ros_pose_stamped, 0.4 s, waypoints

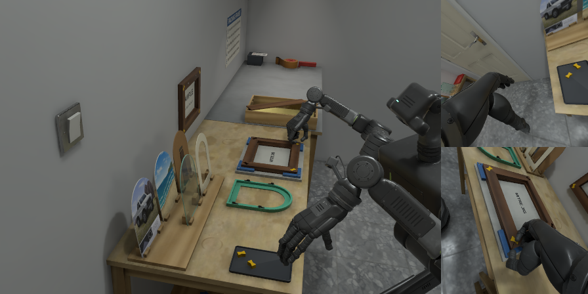R 160 -648 28, -12 1 -99, 96 25 -12, 11, tips 18 28 107, 18 65 105, 6 43 74, -10 41 65, -22 40 58. L 563 201 194, 0 0 -100, -100 0 0, 96, tips 15 12 123, 21 -106 124, 4 -106 125, -13 -107 122, -28 -104 102. Base. Camera 968 862 804, -26 -86 -43, -96 27 3
right_pose: {position: {x: 0.1602, y: -0.6476, z: 0.0275}, orientation: {x: -0.611, y: -0.790, z: 0.034, w: 0.052}}
right_gripper: {position: 0.0107}
right_thumb: {thumb_x: 0.0178, thumb_y: 0.0283, thumb_z: 0.1066}
right_index: {index_x: 0.0179, index_y: 0.0646, index_z: 0.1054}
right_middle: {middle_x: 0.0060, middle_y: 0.0433, middle_z: 0.0736}
right_ring: {ring_x: -0.0099, ring_y: 0.0406, ring_z: 0.0650}
right_little: {little_x: -0.0217, little_y: 0.0397, little_z: 0.0583}
left_pose: {position: {x: 0.5631, y: 0.2014, z: 0.1935}, orientation: {x: 0.707, y: -0.707, z: -0.001, w: 0.000}}
left_gripper: {position: 0.0960}
left_thumb: {thumb_x: 0.0151, thumb_y: 0.0120, thumb_z: 0.1231}
left_index: {index_x: 0.0211, index_y: -0.1056, index_z: 0.1242}
left_middle: {middle_x: 0.0040, middle_y: -0.1062, middle_z: 0.1253}
left_ring: {ring_x: -0.0125, ring_y: -0.1069, ring_z: 0.1215}
left_little: {little_x: -0.0281, little_y: -0.1044, little_z: 0.1022}
base: {forward: 0.0000, left: 0.0000, turn_left: 0.000}

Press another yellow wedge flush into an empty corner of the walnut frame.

right_pose: {position: {x: 0.1587, y: -0.6472, z: 0.0280}, orientation: {x: -0.610, y: -0.790, z: 0.036, w: 0.055}}
right_gripper: {position: 0.0113}
right_thumb: {thumb_x: 0.0178, thumb_y: 0.0284, thumb_z: 0.1066}
right_index: {index_x: 0.0169, index_y: 0.0668, index_z: 0.1100}
right_middle: {middle_x: 0.0058, middle_y: 0.0437, middle_z: 0.0735}
right_ring: {ring_x: -0.0099, ring_y: 0.0407, ring_z: 0.0664}
right_little: {little_x: -0.0212, little_y: 0.0387, little_z: 0.0599}
left_pose: {position: {x: 0.5630, y: 0.2008, z: 0.1937}, orientation: {x: 0.707, y: -0.707, z: -0.001, w: 0.000}}
base: {forward: -0.0001, left: 0.0000, turn_left: 0.000}
